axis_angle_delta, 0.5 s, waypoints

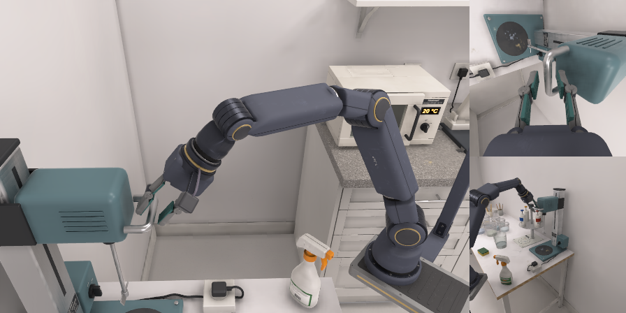R 411 467 1293, 43 44 -79, 56 56 61, 32. Camera -26 725 1740, 57 -60 -56, -73 -69 0

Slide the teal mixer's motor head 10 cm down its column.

position: 0.5 0.4 -0.8; rotation: 0.64 -0.77 0.01 0.2; gripper: 0.0
